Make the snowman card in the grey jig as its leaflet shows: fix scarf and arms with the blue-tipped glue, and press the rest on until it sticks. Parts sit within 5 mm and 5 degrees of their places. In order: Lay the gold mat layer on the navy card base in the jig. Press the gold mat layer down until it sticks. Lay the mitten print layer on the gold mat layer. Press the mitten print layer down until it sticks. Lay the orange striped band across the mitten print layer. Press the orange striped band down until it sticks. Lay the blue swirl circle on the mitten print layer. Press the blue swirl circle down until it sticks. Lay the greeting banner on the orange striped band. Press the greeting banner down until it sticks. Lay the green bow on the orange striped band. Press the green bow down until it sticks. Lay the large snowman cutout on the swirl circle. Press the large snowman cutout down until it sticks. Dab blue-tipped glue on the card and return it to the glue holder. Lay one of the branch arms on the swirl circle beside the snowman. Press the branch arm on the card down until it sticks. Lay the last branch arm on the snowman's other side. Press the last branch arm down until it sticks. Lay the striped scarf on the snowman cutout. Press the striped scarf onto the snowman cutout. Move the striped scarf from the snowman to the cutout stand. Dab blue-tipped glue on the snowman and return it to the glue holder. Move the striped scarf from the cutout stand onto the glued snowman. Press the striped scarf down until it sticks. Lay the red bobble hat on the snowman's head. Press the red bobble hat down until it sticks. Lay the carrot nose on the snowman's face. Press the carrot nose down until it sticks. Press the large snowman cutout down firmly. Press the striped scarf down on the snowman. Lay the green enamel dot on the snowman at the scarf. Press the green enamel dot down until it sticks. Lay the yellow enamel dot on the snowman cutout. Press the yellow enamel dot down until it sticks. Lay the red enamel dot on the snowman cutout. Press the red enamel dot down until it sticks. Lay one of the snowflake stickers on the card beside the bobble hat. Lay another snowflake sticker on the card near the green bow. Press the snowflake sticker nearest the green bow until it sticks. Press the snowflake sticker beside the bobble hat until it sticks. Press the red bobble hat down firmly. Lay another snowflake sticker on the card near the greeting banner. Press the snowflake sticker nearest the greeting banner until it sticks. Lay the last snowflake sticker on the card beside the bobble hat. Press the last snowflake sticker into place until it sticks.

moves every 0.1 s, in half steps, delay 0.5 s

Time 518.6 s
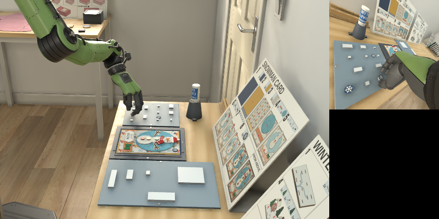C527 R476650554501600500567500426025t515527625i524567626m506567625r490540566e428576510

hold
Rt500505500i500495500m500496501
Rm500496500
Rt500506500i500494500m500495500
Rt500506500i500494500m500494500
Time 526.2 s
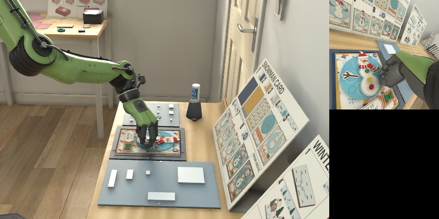C527 R491650500499600498567499426013t515531625i524558626m507560626r490543558e421573475

Rt500501500
R496492500498502499500m499500499r500500502
R488484501
R476480504495502502500i500499500
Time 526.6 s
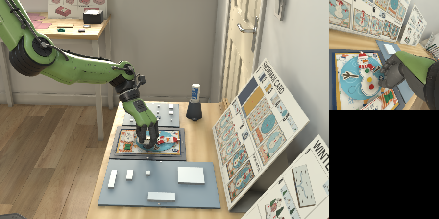C527 R491650500499600498567499426021t515528625i523564626m507565626r490541561e421573475

R465484504494504504500
R474490504
R488498501
R499500502
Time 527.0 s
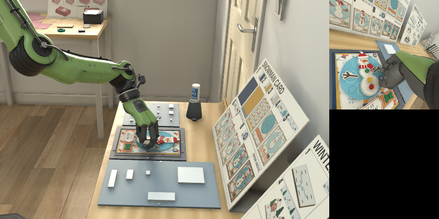C527 R490650500499600498567499425021t515529624i523565626m507565626r490540565e421573475

hold
hold
hold
R499500502500500500500
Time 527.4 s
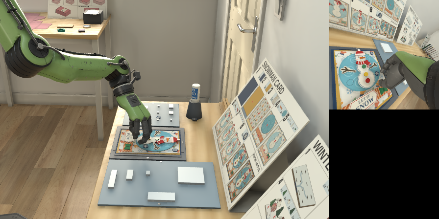C527 R485646500498600495565498424020t515529624i523564626m506565625r490540566e419573473

hold
hold
hold
R504516506501500503500
R507528510504500506500
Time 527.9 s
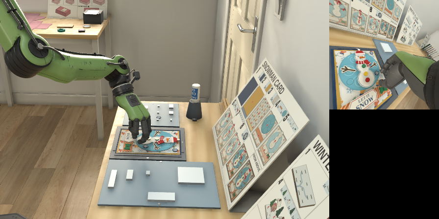C527 R485646500497600495565498424020t515529624i523564626m506565625r490540566e419573473

R506530507
R504518502
R498510499502500501500
R497510501i501502500
hold
Ri501502500
